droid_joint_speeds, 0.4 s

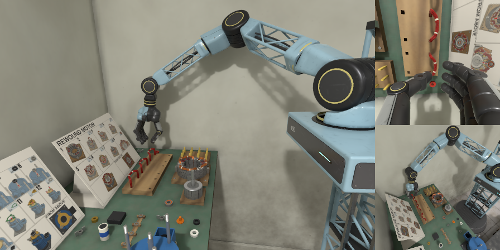R joints 61 65 50 84 -56 50 8, 759 -403 891, 14 -1 -99, 99 -7 14, 22, tips 0 -24 176, 30 20 178, 0 20 178, -30 20 178. Torso joints 563. Base. Camera 438 639 1292, 10 -95 -30, -99 -10 -4

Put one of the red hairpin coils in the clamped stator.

[-0.01, 0.02, -0.02, -0.01, -0.02, -0.02, 0.01, 0.86, 0.000, 0.004, 0.001, 0.000, 0.000, 0.000, 0.000, 0.000, 0.000, 0.000, 0.000, 0.000, -0.001, 0.000, 0.000, 0.000]
